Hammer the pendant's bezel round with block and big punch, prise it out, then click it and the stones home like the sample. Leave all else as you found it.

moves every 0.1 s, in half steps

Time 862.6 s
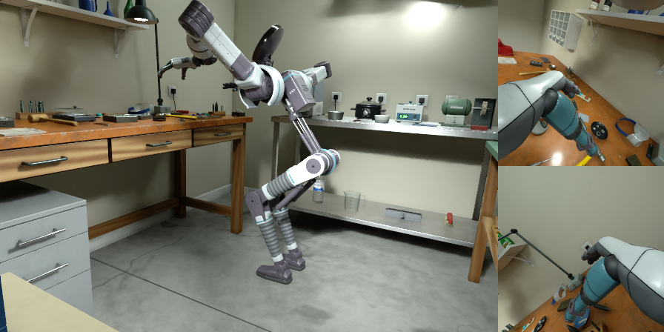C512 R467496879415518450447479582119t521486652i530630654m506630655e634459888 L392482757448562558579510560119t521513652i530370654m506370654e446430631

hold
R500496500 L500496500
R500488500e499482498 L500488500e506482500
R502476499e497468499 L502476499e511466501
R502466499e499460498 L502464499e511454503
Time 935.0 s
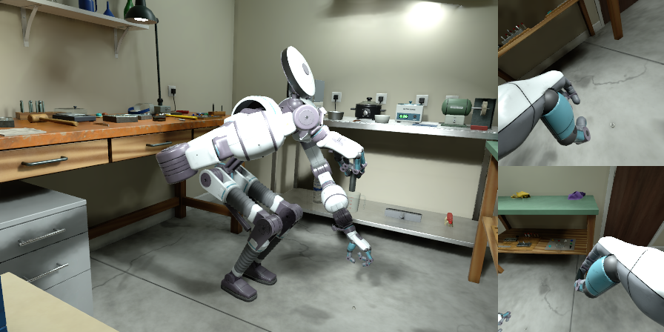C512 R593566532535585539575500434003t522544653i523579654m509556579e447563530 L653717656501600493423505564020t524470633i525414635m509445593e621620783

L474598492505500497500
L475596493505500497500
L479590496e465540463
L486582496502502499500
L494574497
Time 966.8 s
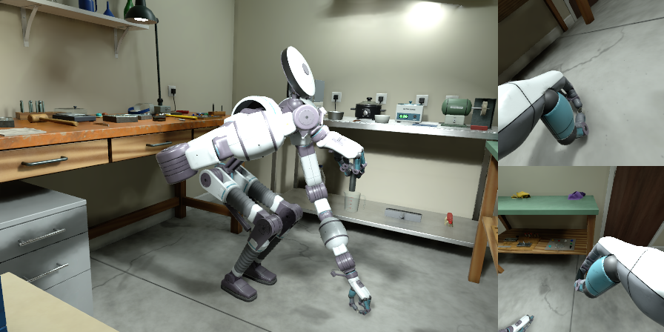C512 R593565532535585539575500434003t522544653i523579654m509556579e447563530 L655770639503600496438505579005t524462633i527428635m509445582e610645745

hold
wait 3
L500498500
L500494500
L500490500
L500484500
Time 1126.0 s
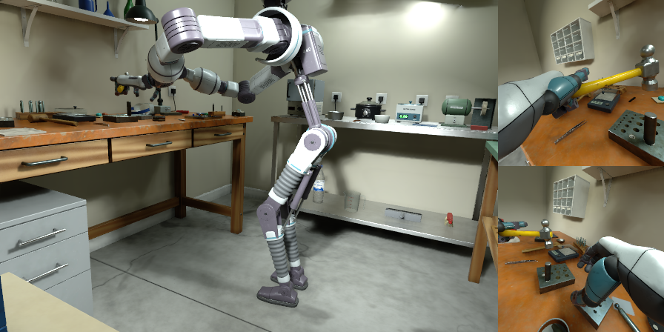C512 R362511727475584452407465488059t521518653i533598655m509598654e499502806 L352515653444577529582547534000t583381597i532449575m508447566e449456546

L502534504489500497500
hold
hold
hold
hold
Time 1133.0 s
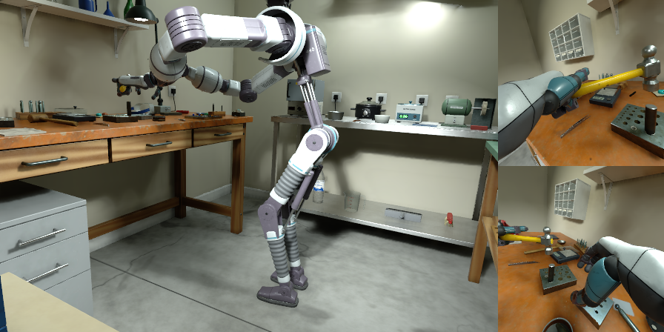C512 R364509725474584453407465487059t521518653i533598655m509598654e500502806 L355523651449583521585545529000t583381597i532449575m507447566e447458548

L486494508505500502500e507494492
L500344484553500510500e566442434
L509390484531498506500
L512568498469500494500
L500700516433500486500e422570579
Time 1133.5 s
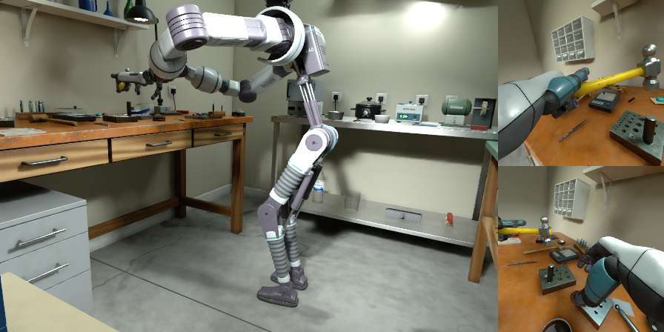C512 R364509726474584453407465487059t521518653i533598655m509598654e499501806 L355518651448581527584544532000t583381597i532449575m507447566e450456545

L487576514477500496500e473522526
L493398495535500506500e544458455
L505398484
L514480492500500500500
L507536501489500497500
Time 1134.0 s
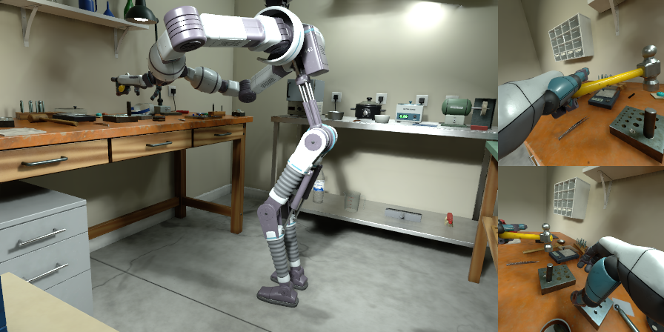C512 R363510726475584453407465487059t521518653i533598655m509598654e499501806 L355517652448580528584544532000t583381597i532449575m507447565e450456545

L492522507
hold
hold
hold
hold
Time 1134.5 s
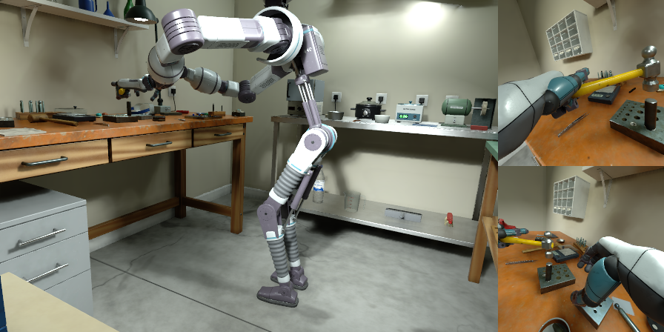C512 R362511727475584452407465488059t521518653i533598655m509598654e499501806 L354520652448582525584544531000t584381598i532449575m507447565e449457546

hold
hold
hold
hold
hold
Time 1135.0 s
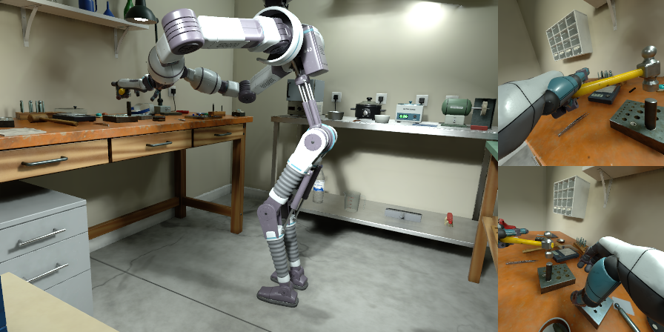C512 R362511727475584452407465488059t521518653i533598655m509598654e499501806 L353520652448582525584544531000t584381598i532449575m507447565e449457546

hold
L500434496523500505500
L499398494536500508500
L502506499497500499500
L501664511448500488500e436554562
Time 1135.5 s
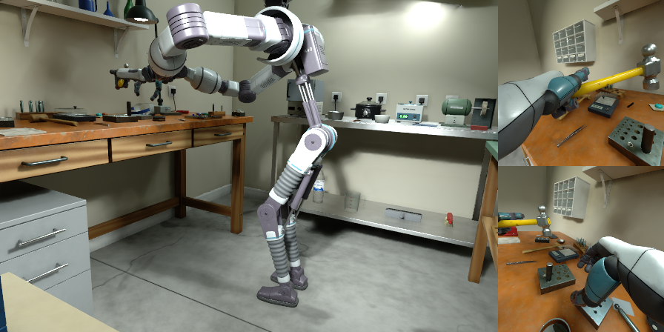C512 R362510726475584452407465487059t521518653i533598655m509598654e499501806 L354512652446578531583543534000t583381597i532449575m507447565e452455543

L497670515448500488500e435556565
L493482504508500502500e506492494
L502338483553498510500e565442435
L506386485529498507500
L510572501469500494500
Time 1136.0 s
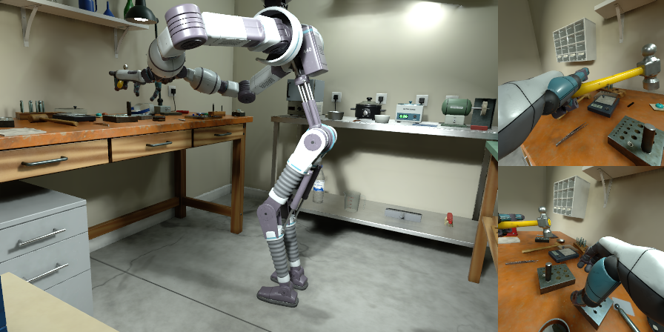C512 R362510726475584452407465487059t521518653i533598655m509598654e499501806 L353509652446577534583542537000t583381597i532449575m507447566e453453542

L498700517433502486500e424570578
L488572511477500496500e473520526
L496382493541500507500e548454451
L506342481546498509500e558448443
L511484494496500500500e497498504
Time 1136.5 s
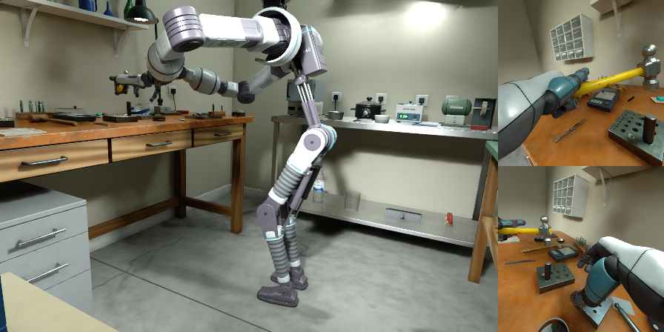C512 R361511727475584452407465488059t521518653i533598655m509598654e499502806 L352511652446577534583542536000t583381597i532449575m507447566e453454543

L506668511440500487500e433558569
L491644516454500491500
L489452504520500503500
L501330481555498509500
L510416485519498506500
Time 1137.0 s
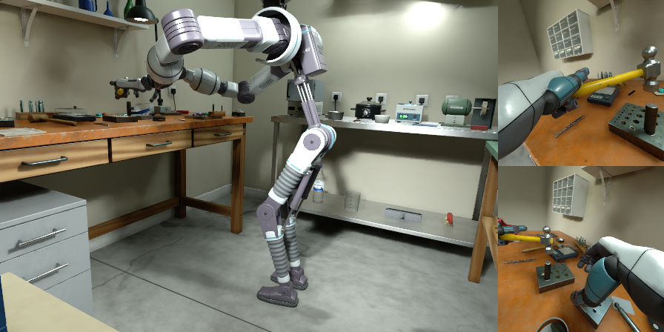C512 R361512727475584452407466488059t521518653i533598655m509598654e499502806 L352513653447578533583542536000t583381597i532450575m507447566e452455543

L512606500458500494500e453534547
L496690518438502486500e427562574
L485530510492500498500e490508510
L499362489548498508500e559450440
L506362483540498510500e547454453
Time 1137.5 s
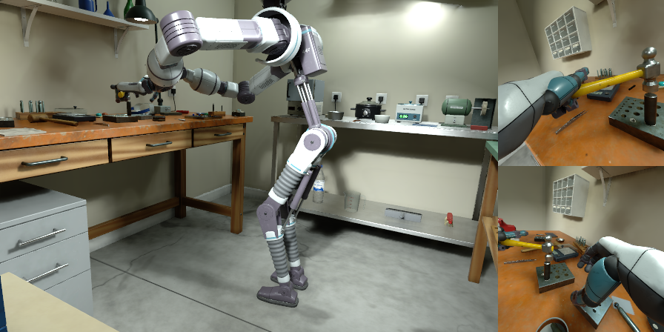C512 R360513728476584452407466488059t521518653i533598655m509598654e499502806 L352518653447580530584543534000t583381597i532449575m507447566e451456544

L511526496483500498500e482510517
L502690512435500485500e427566574
L490612515466500491500
L492414498531500506500
L505332479551498511500
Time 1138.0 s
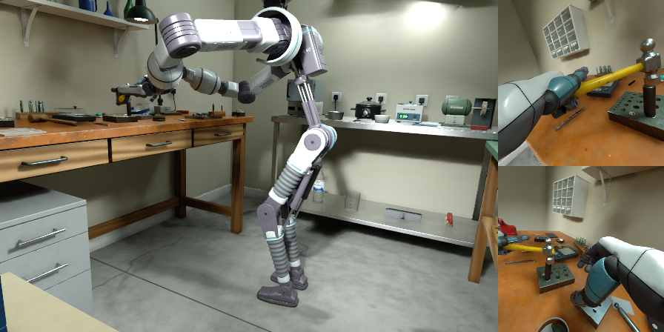C512 R360513728475584452407466488059t521518653i533598655m509598654e499502806 L352523653448582526584544531000t583381597i532450575m507447566e449458546

L512450489508500502500e510482490
L507640505449500489500e442544557
L493670517446500489500
L488494507505500502500
L500344484553498510500
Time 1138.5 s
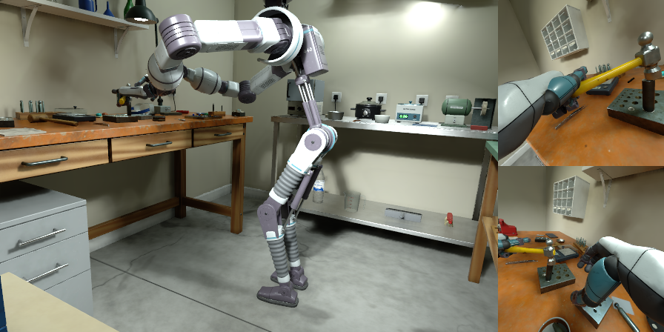C512 R361512728475584452407466488059t521518653i533598655m509598654e500502806 L353526653449583523585544529000t583380596i532449575m507447566e448459547

L509388484531498506500
L512568498469500494500e465520533
L500700516433500486500e422566579
L487574514477500496500e473522526
L494386494540500506500e548454451
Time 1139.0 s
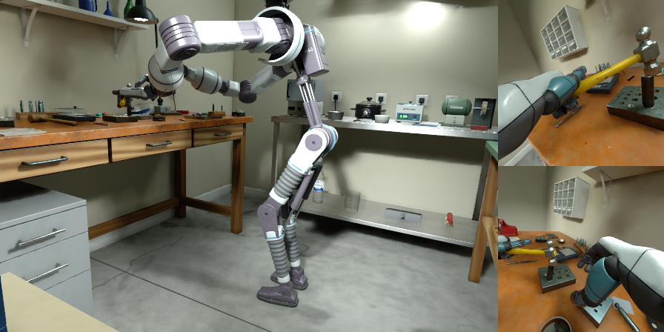C512 R361511727475584452407465488059t521518653i533598655m509598654e500502806 L353529654449584520585545528000t581378594i532449576m507447567e446460549

L505344479546498509500
L512484493496500502500
L508672510440500487500e433562569
L493646516455500488500
L486450503520500503500
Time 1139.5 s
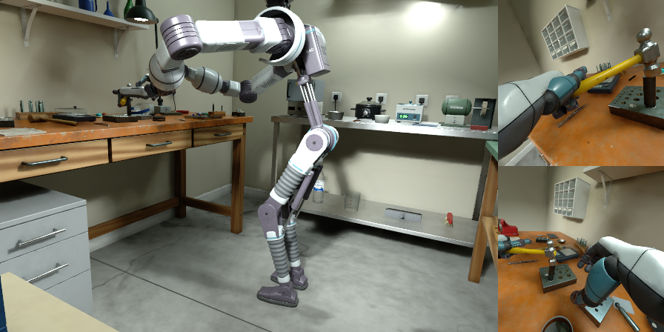C512 R363511727475584453407465488059t521518653i533598655m509598654e500502806 L354529653449584518585545527000t581377593i532449576m507447568e446461550

L501332481554498511500
L511418487519498506500e523472476
L512608500458500491500e454534546
L495690516438502486500e428566576
L487538509492500498500e491512509
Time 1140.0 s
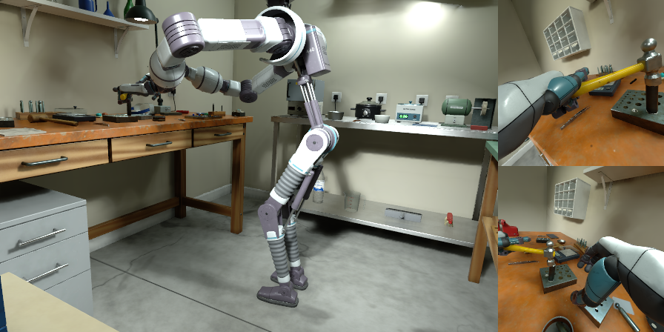C512 R363510726475584453407465488059t521518653i533598655m509598654e500502806 L354529652449585516585546526000t581378594i532449576m507447568e446461550

L499364489548500508500e559448440
L508364482539498508500
L513528495483500498500
L502692512435500485500e427568574
L490612515466500491500i501497496m500496500e460536540
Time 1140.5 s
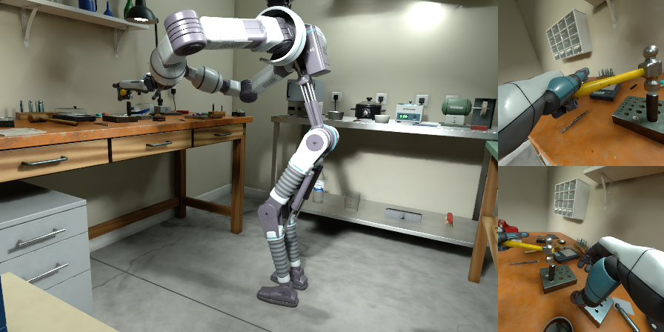C512 R364510726474584453407465488059t521518653i533598655m509598654e500502806 L355528651450585517585545527000t582379596i532449575m507447567e446460549

L490416499531500506500i501498496m500497499e536464462
L505334479551498511500e564440438
L512450489509500504500i501496495m500495500e512486489
L509640504449500489500e444550556
L493674517445500487500
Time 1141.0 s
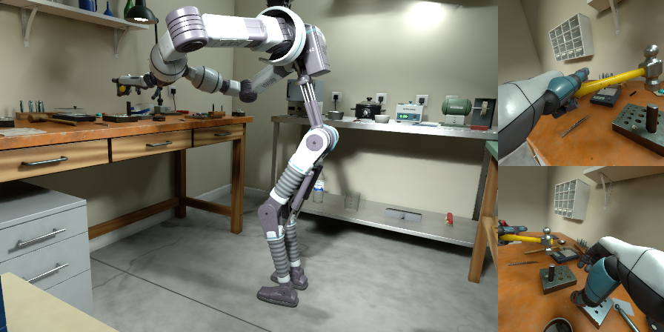C512 R364510725475584453407465487059t521518653i533598655m509598654e500502806 L356523651449583521585545529000t583381597i532450575m507447566e448458547

L486492508505500502500
L500344484553498510500
L509390484529498507500
L511570499469500494500e465520533
L500700516435500485500e422566579
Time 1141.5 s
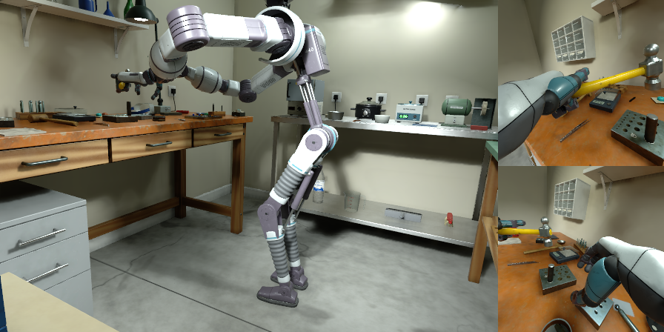C512 R364509726474584453407465487059t521518653i533598655m509598654e499501806 L355518651448581526584544532000t583381597i532449575m507447566e450457545

L487572514479500495500e475522525
L497400495535500506500e545460453
hold
L512480493498500501500
L505534502
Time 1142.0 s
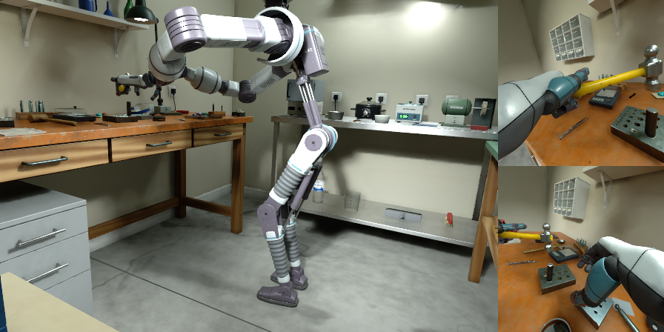C512 R363510726475584453407465487059t521518653i533598655m509598654e499502806 L355517651447580527584544532000t583381597i532449575m507447566e450456545

L492524507495500498500
hold
hold
hold
hold
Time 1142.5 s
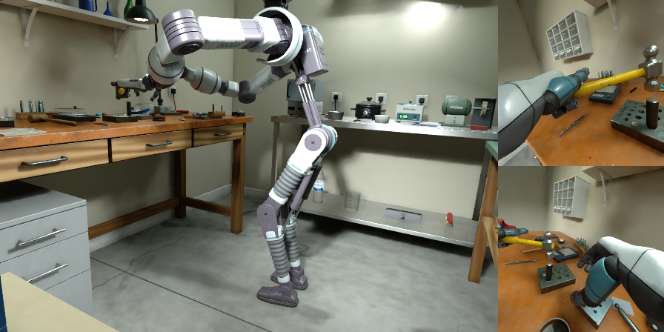C512 R362511727475584452407465488059t521518653i533598655m509598654e499502806 L354520652448582525584544531000t584381598i532449575m507447566e449457546

hold
hold
hold
hold
L504496498
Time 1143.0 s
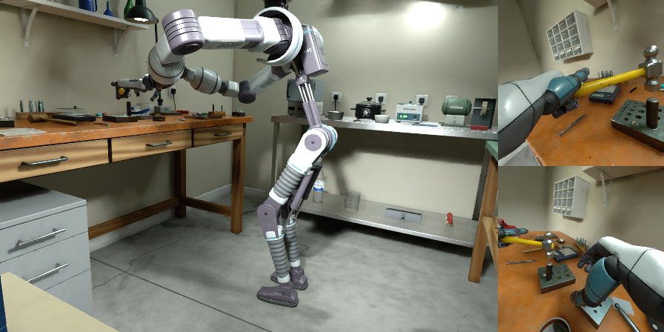C512 R362511727475584452407465488059t521518653i533598655m509598654e499502806 L353520652448582524584544531000t584381598i532449575m507447566e449457546

hold
hold
L502500499
hold
hold
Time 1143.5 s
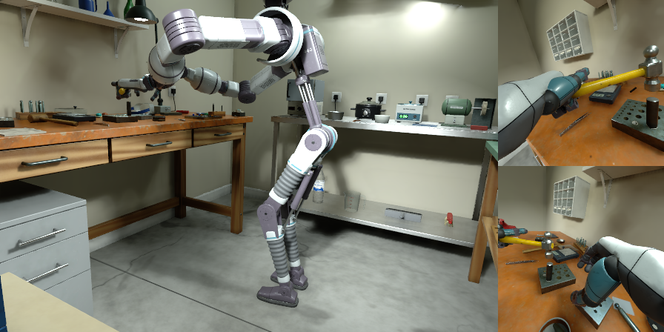C512 R362511727475584452407465488059t521518653i533598655m509598654e499502806 L354520652448582524584544531000t584381598i532449575m507447566e450457545

hold
L500432496525500504500
L499396494540500506500
L502506499499500498500
L501664511446500489500e436554562
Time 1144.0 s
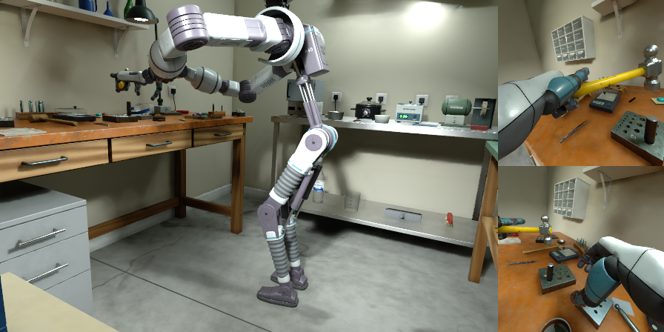C512 R363510726475584453407465488059t521518653i533598655m509598654e499501806 L355518651448581526584543532000t584381597i532449575m507447566e453455543

L497670515446502489500e435556568
L494484506508500502500e507490492
L505342484555498509500e564442438
L507386487531500506500
L508570502469502494500
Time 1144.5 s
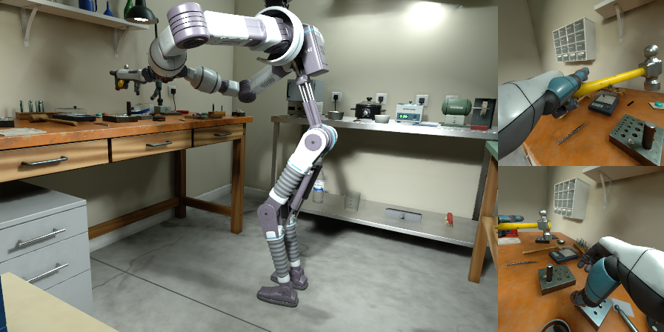C512 R363509726474584452407465487059t521518653i533598655m509598654e499501806 L355512650447579532584542534000t583381597i532449575m507447566e454453542

L498700517433500486500
L489572513477500496500e475526525
L496384493541498507500e545448453
L505342479546498509500e558444443
L511486494496500500500e498500501
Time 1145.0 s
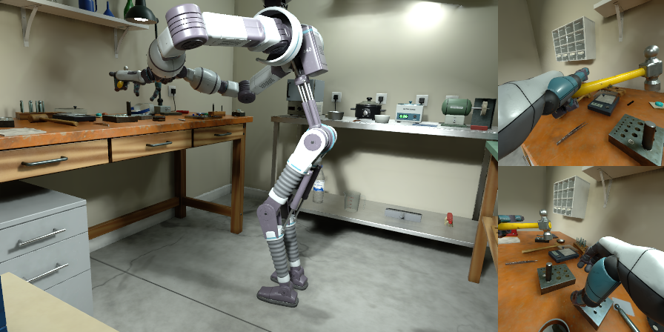C512 R362510726475584452407465487059t521518653i533598655m509598654e499502806 L353509651446577534583542536000t583381597i532449575m507447566e454454542

L506672511440500487500e431562570
L492644518456500490500
L489450504518500504500
L503332480553498510500
L511418487521498505500
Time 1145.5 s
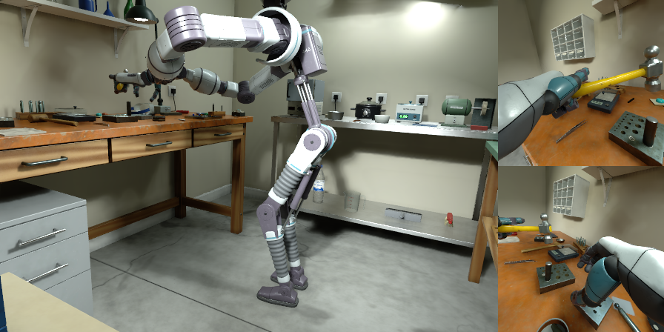C512 R361511727475584452407465488059t521518653i533598655m509598654e499502806 L352508651446576535583542537000t583381597i532449575m507447566e453455542

L513608502459500493500e453534544
L496692518438502486500
L485532510490500499500
L498362488548498508500
L508362482541498507500
